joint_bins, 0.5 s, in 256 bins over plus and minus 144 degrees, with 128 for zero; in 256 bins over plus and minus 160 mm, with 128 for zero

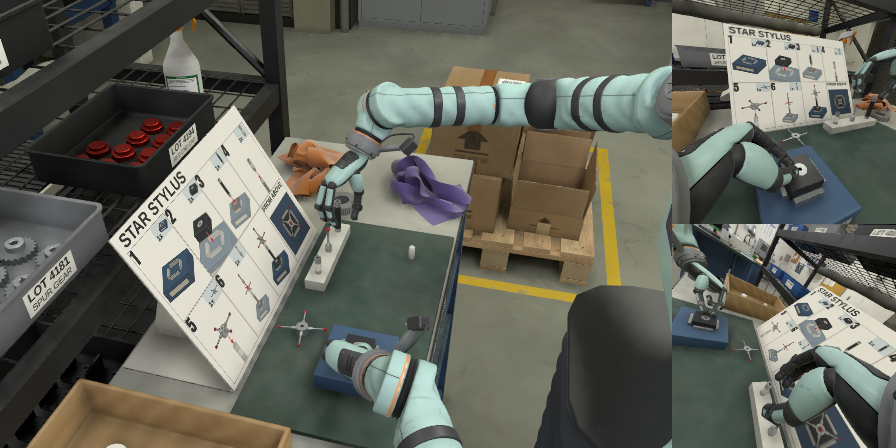R joints 44 53 -36 79 114 -69 -8, 541 -234 989, -9 23 -97, 69 72 11, 31, tips 13 17 105, 20 60 105, 5 60 105. L joints 33 37 -55 104 32 -42 101, 455 5 927, 1 -74 -67, -100 -1 0, 0, tips 14 -34 103, 14 -45 104, 5 -37 61. Torso joints 341. Base. Camera 284 649 1649, 24 -77 -59, -96 -28 -2

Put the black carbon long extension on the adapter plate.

135 125 129 109 134 113 104 87 128 129 128 128 128 128 128 128 128 128 128 128 128 128 128 128 0 128 123 126 129 133 126 128 128 126 128 128 128 128
